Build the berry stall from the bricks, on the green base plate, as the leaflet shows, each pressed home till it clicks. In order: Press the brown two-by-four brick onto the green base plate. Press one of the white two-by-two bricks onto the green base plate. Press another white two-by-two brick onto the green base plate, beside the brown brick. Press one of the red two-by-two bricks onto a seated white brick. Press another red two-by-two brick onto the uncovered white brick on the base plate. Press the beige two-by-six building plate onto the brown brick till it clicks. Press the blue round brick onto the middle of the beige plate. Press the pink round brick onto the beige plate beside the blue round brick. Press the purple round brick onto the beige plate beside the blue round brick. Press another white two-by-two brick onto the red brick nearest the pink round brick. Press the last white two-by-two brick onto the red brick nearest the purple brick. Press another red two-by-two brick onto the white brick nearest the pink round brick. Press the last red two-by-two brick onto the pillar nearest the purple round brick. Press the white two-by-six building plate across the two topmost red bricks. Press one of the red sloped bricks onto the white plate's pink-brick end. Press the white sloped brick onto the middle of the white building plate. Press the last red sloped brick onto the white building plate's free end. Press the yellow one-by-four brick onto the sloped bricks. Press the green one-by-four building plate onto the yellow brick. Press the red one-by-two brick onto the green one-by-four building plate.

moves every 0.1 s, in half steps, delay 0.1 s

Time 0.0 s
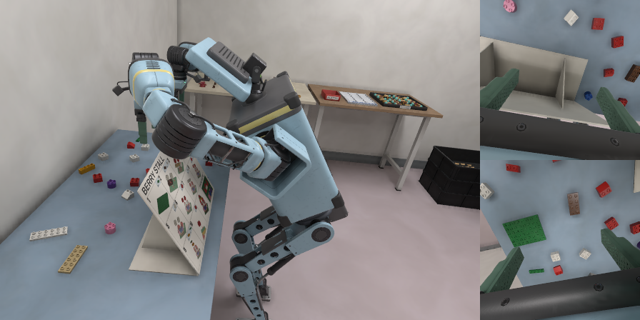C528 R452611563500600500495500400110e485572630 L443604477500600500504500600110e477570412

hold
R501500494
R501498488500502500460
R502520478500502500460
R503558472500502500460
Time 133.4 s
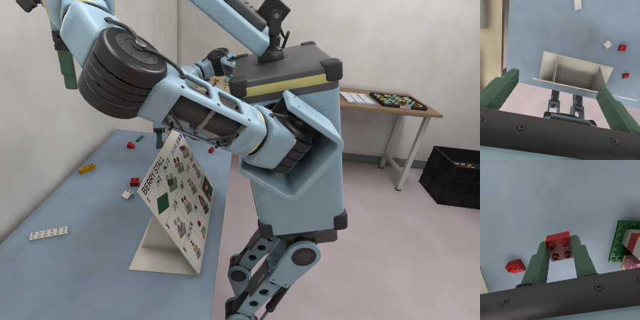C528 R434649560500600500480500598030e497563595 L426547418500600500502500600110e466528363

R511476605500518500500
R513484601500518500500
R512494593500516500500
R508512568502514500500
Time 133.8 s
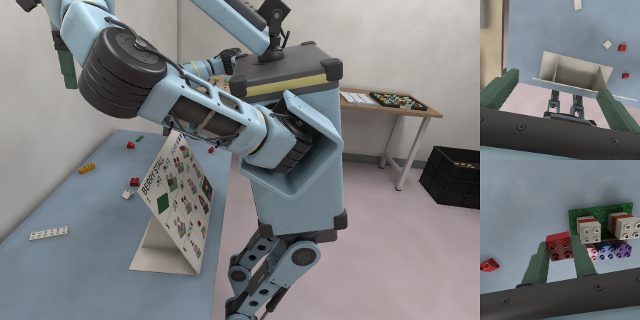C528 R437645582500600500494500600030e507563600 L426547418500600500502500600110e466528363

R503526540502512500500
R501522516
R500508504500502500500
hold
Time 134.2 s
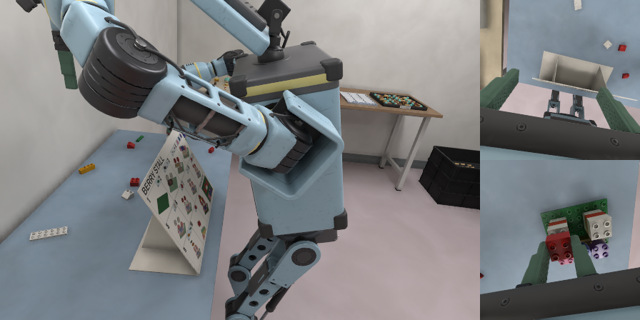C528 R438649590500600500500500600030e508565600 L426547418500600500502500600110e466528363

hold
R498506498
R498512496
R500514498
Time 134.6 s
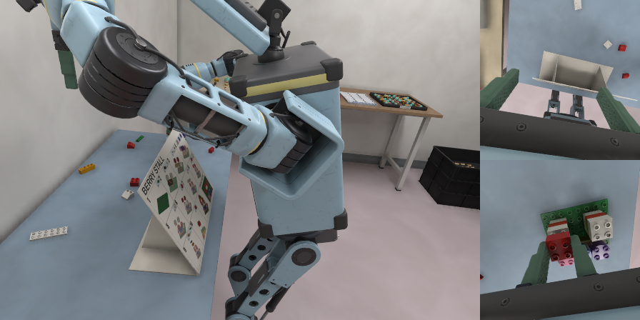C528 R437650590500600500501500600030e507565600 L426547418500600500502500600110e466528363

R500512500
R500512500
R500514498
R500520500e492500497
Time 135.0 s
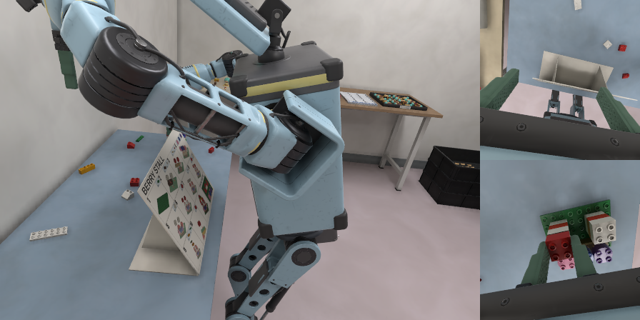C528 R438652590499600500501500600030e507566600 L426547417500600500502500600110e466528363

R500522500
R500520500
hold
hold
hold
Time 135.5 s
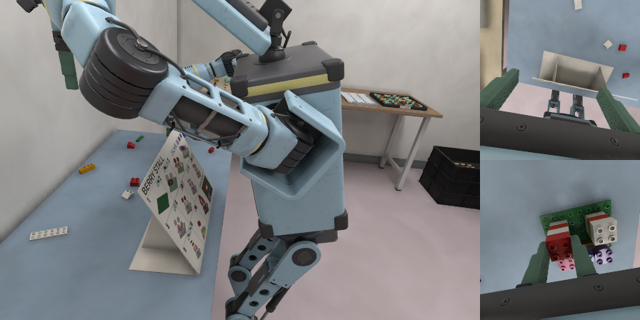C528 R437652590500600500501500600030e506565599 L427548417500600500502500600110e466528363

R500510500
R500502500500500500513
R500500500
hold
